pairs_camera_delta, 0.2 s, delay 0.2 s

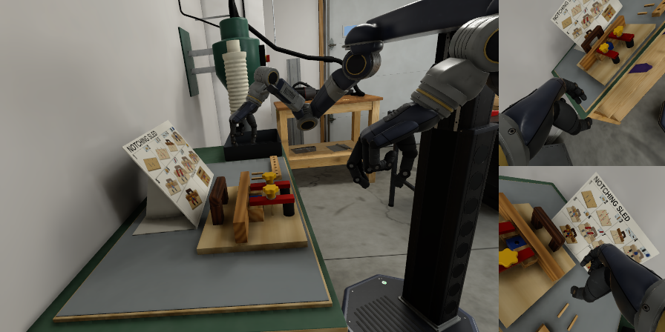R -18 -85 910, 11 94 33, -93 21 -30, 31, tips 15 15 124, 15 78 126, 6 43 74, -10 40 66, -21 39 60. L 236 24 462, 10 94 33, 94 2 -35, 38, tips 15 -20 124, 24 -73 125, 7 -73 125, -10 -40 66, -21 -39 60. Base. Camera 417, -11 -94 -33

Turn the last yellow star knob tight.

R: position x=+1 y=+1 z=-1 rotation rx=+0.1 ry=+0.1 rz=+0.1 grip=-1 thumb thumb_x=+0 thumb_y=+0 thumb_z=+0 index index_x=+1 index_y=+1 index_z=+0 middle middle_x=+0 middle_y=+0 middle_z=+0 ring ring_x=+0 ring_y=+0 ring_z=+0 little little_x=+0 little_y=+0 little_z=+0 | L: position x=+0 y=+0 z=+0 grip=+1 thumb thumb_x=+0 thumb_y=+0 thumb_z=+0 index index_x=+0 index_y=+0 index_z=+0 ring ring_x=+0 ring_y=+0 ring_z=+0 little little_x=+1 little_y=+0 little_z=-1 | base forward=+0 left=+0 turn_left=+0.0
